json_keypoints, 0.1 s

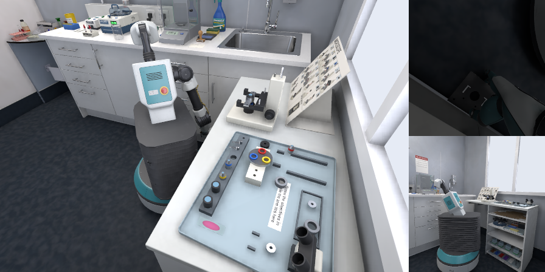R 260 -451 74, 59 -47 -66, -52 41 -75, 95, tips 14 29 124, 27 143 96, 4 134 117, -10 41 61, -21 40 55. Base. Camera -1058 66 1382, 73 -22 -65, -31 -95 -3
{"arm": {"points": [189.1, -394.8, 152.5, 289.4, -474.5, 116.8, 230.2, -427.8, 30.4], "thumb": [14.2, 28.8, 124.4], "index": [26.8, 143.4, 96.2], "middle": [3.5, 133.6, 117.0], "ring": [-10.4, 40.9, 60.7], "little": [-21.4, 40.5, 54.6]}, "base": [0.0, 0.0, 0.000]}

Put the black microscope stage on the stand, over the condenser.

{"arm": {"points": [191.8, -396.0, 158.0, 289.0, -472.9, 119.2, 238.8, -433.4, 42.8], "thumb": [14.2, 28.7, 124.4], "index": [26.7, 144.0, 96.2], "middle": [3.5, 118.9, 123.7], "ring": [-10.5, 41.0, 60.8], "little": [-20.9, 40.5, 54.5]}}
